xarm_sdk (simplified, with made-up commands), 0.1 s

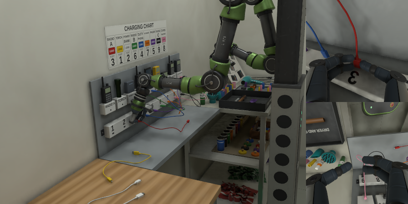R 337 -357 220, 23 0 -97, 1 100 0, 21, tips 0 -19 130, 12 19 130, -12 18 130. L 582 234 100, 30 -33 -89, 11 94 -32, 10, tips 0 14 128, 12 -14 130, -12 -13 132. Base. Camera -281 1555 646, 48 -83 -27, -87 -48 -6
right.set_servo_cartesian([337.1, -357.3, 219.8, -179.9, 13.2, 179.7])
right.set_gripper_position(143)
right.move_thumb(0.0, -19.5, 129.6)
right.move_index(11.5, 19.1, 130.3)
right.move_middle(-11.5, 18.5, 130.3)
left.set_servo_cartesian([582.3, 233.9, 99.5, -160.6, 18.8, 179.7])
left.set_gripper_position(70)
left.move_thumb(0.0, 14.1, 128.3)
left.move_index(11.5, -14.0, 130.2)
left.move_middle(-11.5, -12.8, 131.6)
base.move(0.0, 0.0, 0.0)

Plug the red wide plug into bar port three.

right.set_servo_cartesian([337.6, -357.5, 219.6, -179.9, 13.1, 179.7])
right.set_gripper_position(142)
right.move_thumb(0.0, -19.4, 129.7)
right.move_index(11.5, 19.0, 130.2)
right.move_middle(-11.5, 18.4, 130.4)
left.set_servo_cartesian([582.2, 233.7, 99.9, -160.7, 19.2, 179.6])
left.set_gripper_position(116)
left.move_thumb(0.0, 18.1, 128.3)
left.move_index(11.5, -18.0, 130.2)
left.move_middle(-11.5, -16.8, 131.6)
